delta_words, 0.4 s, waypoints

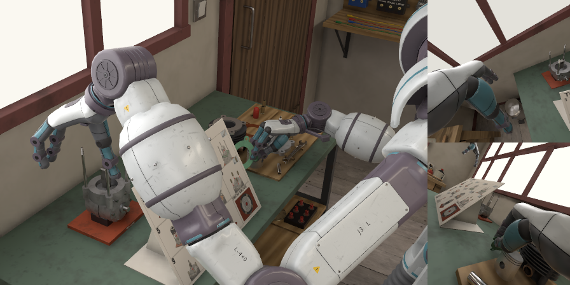R 167 964 1538, -59 76 -26, -73 -64 -22, 0, tips 21 50 152, 26 65 155, 9 54 80. L -240 598 909, 0 100 0, 95 0 -31, 119, tips 21 14 152, 30 -130 154, 6 -130 154. Base. Camera 1038, 2 51 86, 100 -3 0

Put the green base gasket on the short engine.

R left 36 up 10 near 24 tipaway 0t503515495i502485494m500501498 L right 0 B500500500
